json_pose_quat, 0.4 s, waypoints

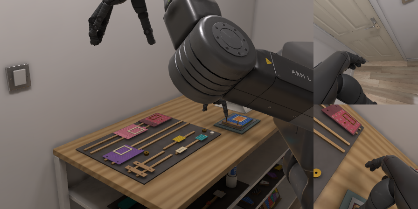R 182 -676 72, 0 -1 -100, 81 -59 1, 96, tips 16 -12 123, 24 106 124, 6 106 125, -10 40 66, -21 39 60. L 466 82 531, 0 0 -100, -100 0 0, 96, tips 15 12 123, 21 -106 124, 4 -106 125, -13 -107 122, -28 -104 102. Base. Camera 331 787 646, 8 -93 -35, -100 -9 0
{"right": {"position": [0.182, -0.676, 0.072], "rotation": [0.003, 0.891, 0.455, 0.000], "gripper": 0.096, "thumb": [0.016, -0.012, 0.123], "index": [0.024, 0.106, 0.124], "middle": [0.006, 0.106, 0.125], "ring": [-0.010, 0.040, 0.066], "little": [-0.021, 0.039, 0.060]}, "left": {"position": [0.466, 0.082, 0.531], "rotation": [0.001, 0.707, -0.707, -0.001], "gripper": 0.096, "thumb": [0.015, 0.012, 0.123], "index": [0.021, -0.106, 0.124], "middle": [0.004, -0.106, 0.125], "ring": [-0.013, -0.107, 0.122], "little": [-0.028, -0.104, 0.102]}, "base": [0.000, 0.000, 0.000]}

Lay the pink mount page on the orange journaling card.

{"right": {"position": [0.323, -0.630, 0.072], "rotation": [0.007, 0.889, 0.458, 0.002], "thumb": [0.016, -0.013, 0.123], "index": [0.024, 0.105, 0.125], "little": [-0.020, 0.039, 0.060]}, "left": {"position": [0.467, 0.082, 0.531]}}
